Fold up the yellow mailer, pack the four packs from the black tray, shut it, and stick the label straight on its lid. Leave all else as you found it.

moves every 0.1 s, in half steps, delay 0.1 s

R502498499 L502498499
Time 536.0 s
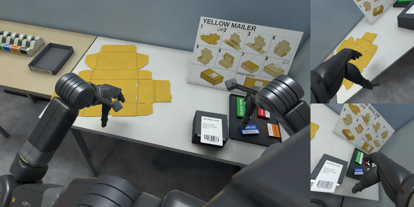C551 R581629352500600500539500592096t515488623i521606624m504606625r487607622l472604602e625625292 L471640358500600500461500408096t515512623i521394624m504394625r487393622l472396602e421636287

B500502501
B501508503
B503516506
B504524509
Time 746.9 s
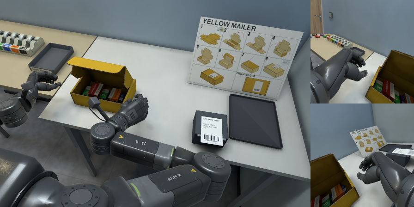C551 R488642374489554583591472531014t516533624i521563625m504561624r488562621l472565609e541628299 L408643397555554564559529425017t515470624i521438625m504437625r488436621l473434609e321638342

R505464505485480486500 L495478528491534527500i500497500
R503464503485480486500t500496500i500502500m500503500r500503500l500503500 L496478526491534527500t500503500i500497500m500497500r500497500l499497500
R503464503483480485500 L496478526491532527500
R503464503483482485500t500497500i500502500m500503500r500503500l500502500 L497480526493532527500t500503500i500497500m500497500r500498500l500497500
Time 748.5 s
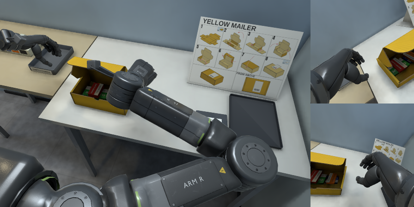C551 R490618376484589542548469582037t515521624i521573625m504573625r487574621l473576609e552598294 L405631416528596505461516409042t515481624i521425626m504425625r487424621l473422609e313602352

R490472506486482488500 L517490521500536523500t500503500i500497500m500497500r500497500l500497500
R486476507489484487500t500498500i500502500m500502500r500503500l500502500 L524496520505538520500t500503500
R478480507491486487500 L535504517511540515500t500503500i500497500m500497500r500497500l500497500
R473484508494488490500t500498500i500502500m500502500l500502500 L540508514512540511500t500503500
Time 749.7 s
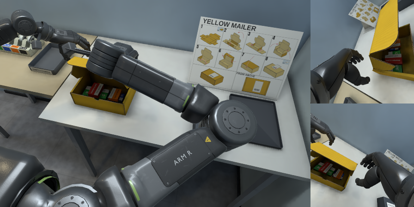C551 R476611381494596526522476594049t515515624i521579625m504579625r487580621l473582609e544589310 L427636426513598515408517466063t515492624i521414626m504414625r487414621l473412609e335604367

R465494510498490493500 L551518511518540503500t500504500i500496500m500496500r500496500l500497499
R465494510498492493500t500498500i500502500m500501500r500502500l500501500 L553518509518540503500
R465494508498492493500m500501500 L551518511518540503500t500504500i500497500m500496500r500497500l499495498
R465494508498492493500t501498500i500501500m500502500l500502500 L553516511518538501500r500497500
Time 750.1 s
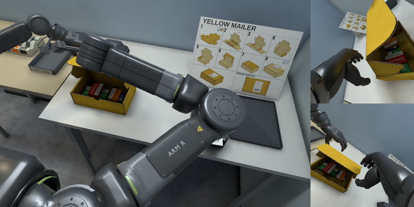C551 R469610383497597525515476596053t514513624i521581625m504581625r487581621l473583609e539587316 L437640429516596522402517493070t515496624i521410626m504410625r487410621l473409609e346607370

R466492510498492493500i500501500 L551518511518538501500t500504500i500497500m500497500r500496500l500496499
R466492510498492493500t500498500i500502500r501501500l500502500 L551516509518538503500i500497500m500497500
R469494509498492493500i500501500 L545516509518536503500t500503500i500497500m500497500r500497500l500495498
R474496506500494494500 L537512507514530502500
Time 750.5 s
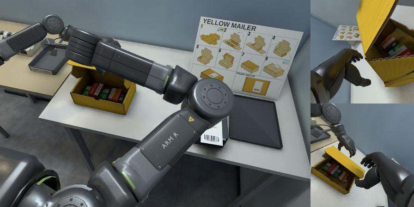C551 R463609385500597523509477597056t515511624i521582625m504583625r487583621l473585609e534585322 L447644432521594528403515520078t515500624i521407626m504407625r487406621l473406607e358610372

R483496502r500501500 L522506503508518500500
hold
R499498498500500500500 L500498498502500500500
hold
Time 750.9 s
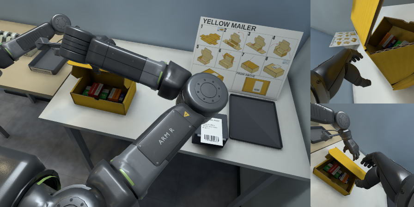C551 R460609386502597522507477597057t515511624i521583625m504583625r488583621l473586609e531584325 L452645433524592530406514531081t514501624i521406626m504405625r487405622l473403606e366610372

L499498498
R496500509494502500500 L499502498
R491504527485506502500 L497510497498500501500
R482508547476512504500 L497520497496500501500
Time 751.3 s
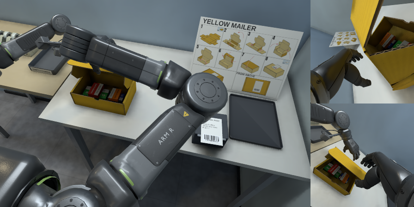C551 R460610387502598520507480598057t515511624i521583625m504583625r488584621l473586609e531584325 L452646432523592531406513531081t514501624i521406626m504405625r487405622l473403606e366610372

R478512562470516505500e441488545 L495524497496498501500
R474514570467516506500 L497526497496498501500
R475514572466518506500 L495528497495498503500
R477518556470516505500 L496532493493500502500e509506498
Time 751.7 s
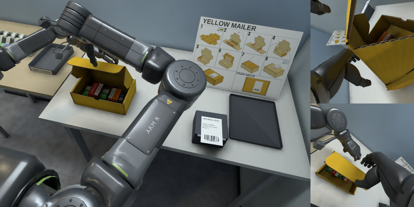C551 R456612398499600500517500599057t515511624i521583625m504583625r488584621l473586609e521582333 L451651432522593528405513530081t514501624i521406626m504405625r487405622l473403606e367612372

R481528532478512505500 L497534489493500502500
R485536502489506503500 L497534487494500500500
R490540481 L497530487494500500500
R491540469504502499500 L499520489496500501500
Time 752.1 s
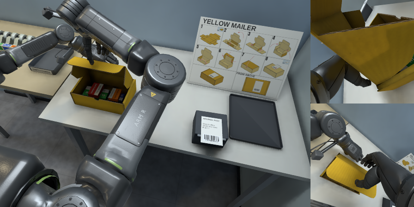C551 R452618403496599486524514596057t515511624i521583625m504583625r488584621l473586609e510584339 L450658431521595523405514529081t514501624i521406626m504405625r487405622l473403606e368614371

R494540466511502497500 L500508494
R492542467517500496500 L501502496
R494544467520500495500
R493544471524500494500e519520490
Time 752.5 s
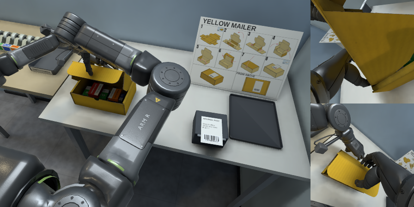C551 R451626398498600494524506597057t515510624i521583625m504583625r488584621l473586609e513588338 L450660430521595522405514529081t514501624i521406626m504405625r487405622l473403606e368615371

R496542476531500491500t501500501
R496540483535500490500t500501501
R497538487538500489500
R499538496535500492500
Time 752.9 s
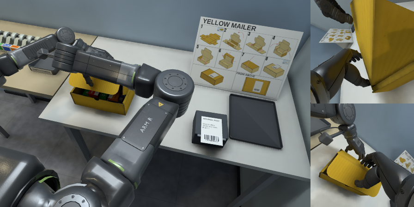C551 R450634394504599514524485596058t515509625i521583625m504583625r488584621l473586609e517592336 L450660430521595522405514529081t514501624i521406626m504405625r487405622l473403606e368616371

R501542504529500493500
R504546509524500494500t501503500
R502546507525500492500e494530500
R499542496527500492500t501504500e494530500
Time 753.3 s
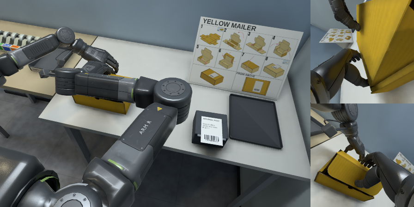C551 R450642396508594532523467592059t515509625i521583625m504583625r488584621l473586609e517598336 L450660430521595522405514529081t514501624i521406626m504405625r487405622l473403606e368615371

R496534483529500493500e492528500 Li500499500
R497524481522500495500
Rt501504499
Li501500499
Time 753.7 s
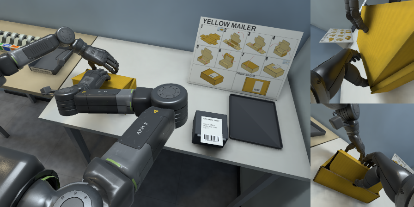C551 R450647394511588547521452585058t515511625i521584625m504584625r488584621l473586609e516603335 L450660430521595522405514529081t514501624i520405626m504405625r487405622l473403606e368615371

R500500498
hold
R499500496t500499500i500500501m501500500r500502500l500502500
R499502489494500500500t500498501 Li501498500
R496504483485500502500t500496501i499501500m500501500r500503500l500503500 L500496498
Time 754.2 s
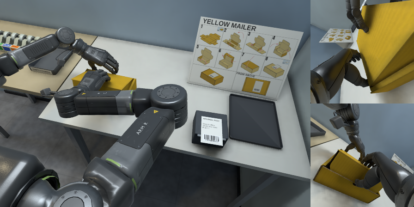C551 R450648393511588547521452585059t515511624i521585626m504586625r488584621l473587609e516604335 L450660430521595522405514529081t514501624i521406625m504405625r487405622l473403606e368615371

R495508478476500506500t500496501i499501500m500501500r500503500l500500501 L501490502500502500500
R494512476469500507500t500497500 L502484509
R495518478469500507500i500497500m500496500l500501500 L503472511502500499500i500501500
R498518485474500506500i500495500m500495500 L504462509507500498500
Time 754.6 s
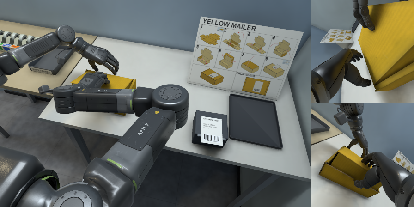C551 R449649389508594534523465591068t515507625i521590625m504590625r488588621l473588610e517604335 L450658431521595522406514530082t514501624i522404625m504405625r487405622l473403606e370614371

R498516491478500505500m500495500 L503450505509498496500
R500514494483500504500i500496500m500494500 L500450502509498498500
R500514494484500504500m500494500 L500454500509498498500
R500516494489502503500m500494500e500502500 L500462500509500498500
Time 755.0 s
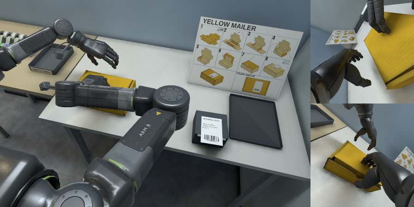C551 R448652387505597522523477595066t515507625i521586625m504589625r488588621l473590609e517605335 L451650433522594527405514529081t514501624i521405625m504405625r487405622l473403606e368612372

R501520496491502502500i500501500m500494500e498504501 L500474500
R500520498494500500500
R500514498i500502500
hold
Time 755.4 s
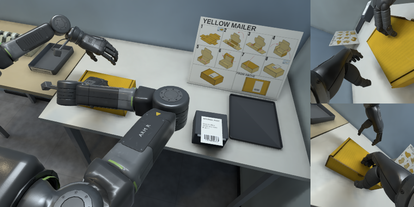C551 R448655387505598518524482595064t515507625i521586625m504586625r488588621l473590609e517605335 L451646433523593530406514530081t514501624i521405625m504405625r487405622l473403606e366610372

hold
hold
R501506496
R502490490
R510470486498500501500m500498501r500498500l500498500
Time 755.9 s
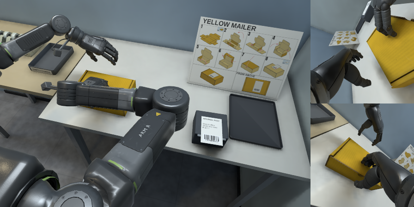C551 R448655387505598518524482595065t515507625i521587625m504587625r488588621l473590609e517605335 L451646433523593530406514530081t514501624i521405625m504405625r487405622l473403606e366610372

R523446483508500500500t500505500i500497500m500498500
R536434480519500497500t500510500i500494500m500499500r500496500l500497500e540468479
R546448481531498493500t501517499i500490500m500497500e544476472 L501496496
R551468484537498491500t500501500i500497500r500496500l499497500e548490467
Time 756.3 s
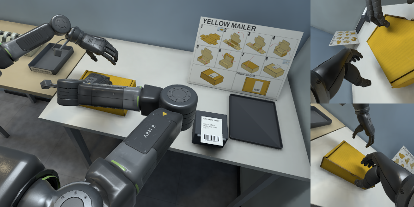C551 R453646384506597525523475594055t515513625i521583625m504584625r488585621l473587609e521602333 L451646433523593530406514530081t514501624i521405625m504405625r487405622l473403606e366610372

R553482487539498491500e547504462
R553486487541498492500t499495500i500501500m500497500r500496500l500496500e545508460
R553486487542496490500i500499500m500498500l500497500e544510458
R553486487542496490500t500502500i500497500m500497500e542512455
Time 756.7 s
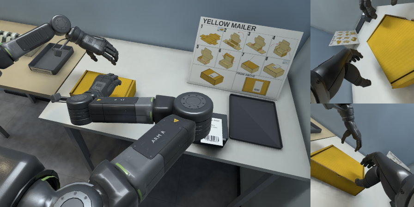C551 R463642383510587549520450584052t515514624i521580625m504580625r488581621l473583609e530601326 L451646433523593530406514530081t514501624i521405625m504405625r487405622l473403606e366610372

R552486489542498490500t500502500i500498500m500499500r500497500l500497500e542514455
R552486489541498492500t501509499i500495499m500497499r500495500l500496500e539514454
R552488489543498492500t500504500i500497500m500496500r500496500e537514452
R555486487543496492500t500505500i500497500m500498500r500496500l500496500e536512447 L499496498t501499500i500502500r500502500l500502501
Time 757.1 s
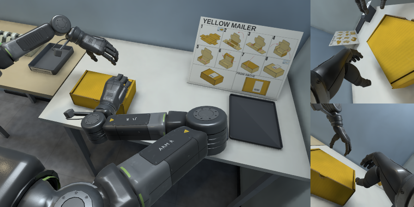C551 R474639382514569571515428568043t515519624i521576625m504578625r488577621l473579609e538603317 L451646433523593530406514530081t514501624i521405625m504405625r487405622l473403606e366610372

R558486482544496490500t500500501m500499500r500498500l500498500e537510443 L497494495500500502500t501498500m500501500
R564490475542498490500m500498500r500496500l500496500e541510438 L496496493497498503500t500497500i500504500m500503500r500503500
R568490468539498491500t500505499i500497500e538508431 L492492490497498505500t500496501i500504501m500501500r500503500l500503501
R570492460535498492500t500502500i500498500r500499500e539510421 L490490489496498507500t500490501i499507501m500503500r500506500l500505502
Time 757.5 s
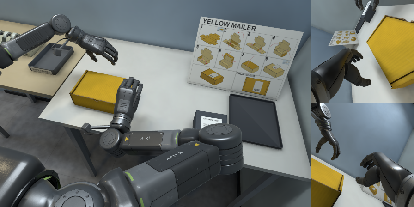C551 R485636379515546587509411546040t515520625i521575625m504575625r488573621l473575609e545605307 L451646432522593529405513529076t515499624i521408625m504407625r487407621l473405607e366610372

R567494457528498495500i501500500r500499500l500498500 L489488487496500507500t500495500i500504500m500504500l500504501
R558496457520498495500t500506499i500498500m500498500r500499500 L489488485494500507500t500498500i500504500m500505500r500505500l500505501
R550498459513498497500t500501500 L489488487494500507500t500499499i500503500m500505500r500504500
R543498459509500498500t500504499m500499500 L487488486494498509500t500498500i500505500m500505500r500505500l499502500
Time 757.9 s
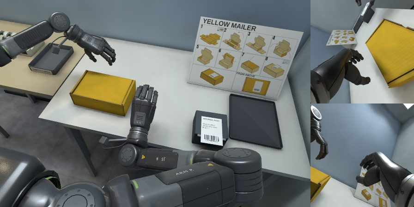C551 R498635371515530594505405530033t515525624i521572625m504573625r488571621l473573609e552607292 L449644430517595526405509528066t515493625i521414625m504411625r487413621l474414610e365608373

R539500458506500500500t501511498i500494499m500497499e517500432 L487490486494498509500m500505500r500504500l499499499
R537500460504500499500t500501500i500499500m500499500e514502429 L487488486494498509500t500496500i500504500m500505500r500505500l499498499e495482503
R535502459t500505499i500497499m500498499 L489488487496500507500i500504500m500505500r500505500l499497498
R533500461t499492502i500502501m500499501 L489486487496500507500t500494500i500505500m500505500r500505500l499499498
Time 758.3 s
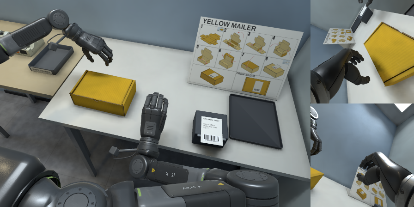C551 R506635364515527595505404526024t516531623i521568625m504571625r488571621l473573609e555606279 L447642427511597522404505527057t515490625i521419625m504417625r487419621l474418611e364606373

R533500461t499494501 L489490485494500509500i500505500m500505500r500505500l499495499
R533502461 L487488486494498509500t500494500i500505500m500505500r500505500l499493498
R533502461t500497500 L489488487494498509500i500505500m500505500r500505500
R533502461 L487488486496498507500t500494500i500505500m500505500r500505500l500497499
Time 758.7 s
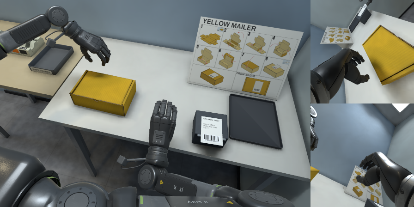C551 R513636357515527595505404526031t515524624i521570626m504570626r488571621l473573609e557604268 L445641425506598519404501526045t515484625i521425625m504424625r487425622l472411609e364603374

R531500460 L489488487494500507500i500505500m500505500r500505500
R533502461 L487488486494500507500t500494500i500505500m500505500r500505500
R533502461 L489488487494498509500i500505500m500505500r500505500
R533502459 L489488487496498509500t500493500i500505500m500505500r500505500
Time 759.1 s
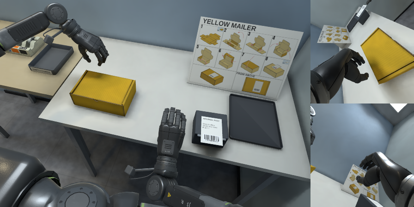C551 R519636349515527595505404526031t515523624i521570626m504570626r488571621l473573609e557600258 L443639422501599515404497526033t515478625i521431625m504430625r487431622l473411609e363601374

R533500459 L489488487496498509500t500495500i500505500m500505500r500505500
R533500461 L487488484494500507500t500495500i500506500m500505500r500505500
R533502461 L487488486494500507500t500495500i500505500m500505500r500505500
R533504461 L487490486494500507500t500495500i500506500m500505500r500505500
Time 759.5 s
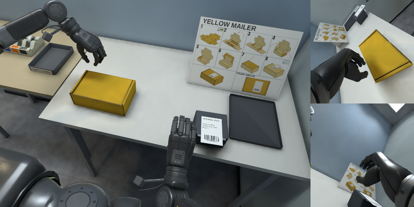C551 R526637342515527595505404526031t515523624i521570626m504570626r488571621l473573609e556596248 L441637420495599512404492525020t516472625i521438626m504436625r487437622l473411609e363599374

R539506458 L489490487496498509500t499495500m500505500r500505500
R546512456 L489490487496498509500t499495500i500506500m500505500r500505500
R559524453 L489488487494498507500t500495500i500506500m500506500r500505500
R571538450 L490490489494500507500t500495500i500506500m500506500r500505500
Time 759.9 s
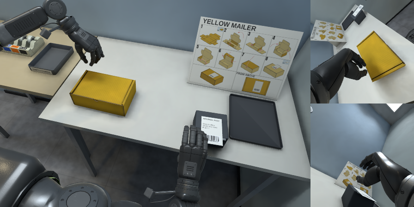C551 R534639334515527595505404526031t515523624i521570626m504570626r488571621l473573609e554593240 L439635417490599509404488525008t515466625i521444626m504442626r488443622l473411609e363597374

R582552455 Lt500495500i500505500m500506500r500505500
R580560461 L497496497t500495500m500505500r500504500
R567554474 Lt500495500
R548540481 Lt500495498i500503499m500502499
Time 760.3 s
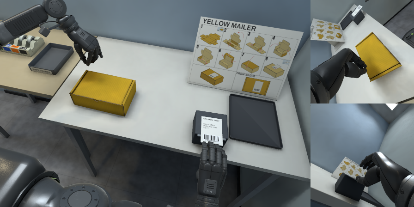C551 R549649326515526595504404526031t515523624i521570626m504570626r488571621l473573609e554593240 L438634416487599506404486525000t515461625i521449626m504449626r488448622l472411609e364596374

R525520490 Lt501490496i499506497m500503498
Lt502485494i499509496m500504498l500499500
R500498498 Lt501489496i499507497m500503499
Lt501497499i500503499m500501500l500499500
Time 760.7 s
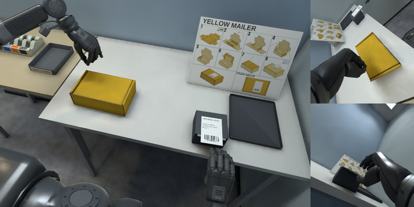C551 R554654324515526595505404526031t515523624i521570626m504570626r488571621l473573609e555595244 L438634416487599506404486525000t515457624i521449625m504451625r488449622l472411609e363596374

Lt501498499i500502499
hold
hold
R496496501
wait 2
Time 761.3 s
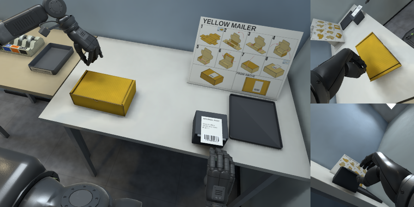C551 R554654324515527595505404526031t515523624i521570626m504570626r488571621l473573609e555595244 L438634416487599506404486525000t515459624i521449625m504451625r488449622l472411609e363596374

hold
R501500513i500499500m500499500r500498500l500498500
R502504525t500505499i500496499m500498499r500496500l500496500
R502506540t500502500i500497500m500497500r500499500l500498500
R504508542t500502500i500498500m500499500r500495500l500495500
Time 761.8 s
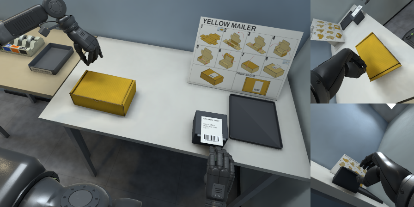C551 R555654327515526595505404526030t515524624i521569625m504569625r488569621l473571609e555596245 L438634416487599506404486525000t515459624i521449625m504451625r488449622l472411609e363596374

R505504538t501507498i500496499m500498499
R504502534t500503500i500496500m500496500l500496500
R503498530t500503500i500495500m500495500r500496500l500497500
R502500525
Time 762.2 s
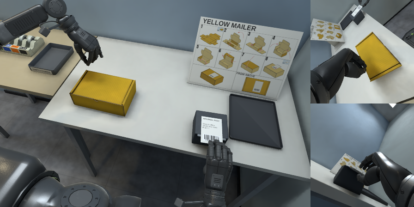C551 R556655334515526595505404526020t516530623i521564625m504566625r488565621l473566609e556598250 L438634416487599506404486525000t515459624i521449625m504451625r488449622l472411609e363596374

R500498515t500502501m500497500
Rt500501500i500499500m500499500
Rt501508498i500495499m500498499 Lt501496499i499503499
Rt500503500i500497500m500497500r500497500l500497500
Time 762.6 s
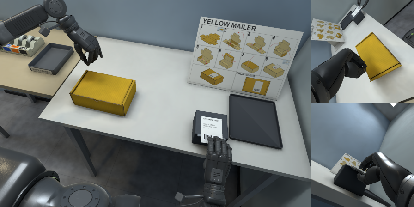C551 R556656338515527595505404526016t515531624i521561625m504562625r488562621l473564609e556599251 L438634416487599506404486525000t515459624i521449625m504451625r488449622l472411609e363596374

Rt499503500i500496500m500496500r500496500l500495500
Rt499500501i500497500m500496500r500496500 Li500504499
Rt499502500i500496500m500495500r500496500l500495500 Lt501497499i500503499
Rt500503500i500496500m500496500r500496500l500495500
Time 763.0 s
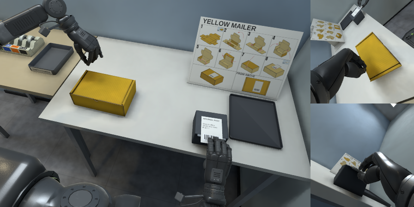C551 R556656338515527595505404526008t515535624i521557625m504558625r488558621l473560609e556599251 L438634416487599506404486525000t515458624i521448626m504451625r488449622l472411609e363596374

Rt500503500i500496500m500496500r500496500l500495500
Rt500503500i500501500m500495500r500495500l500495500
Rt500503501i500501500m499500500
Rt500503501m500501500
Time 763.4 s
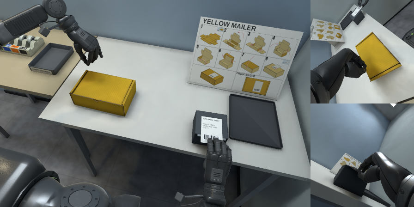C551 R556655338515526595505404526001t515538624i521554626m504554626r488554622l473555609e556599251 L438634416487599506404486525000t515459624i521449625m504451625r488449622l472411609e363596374

Rt500504500r499500500
Rt500505498i500497499m500497499r500499499l500498500
Rt501513495i500492497m500493498r500498499l500497500
Rt502520491i499488496m500491497r501497499
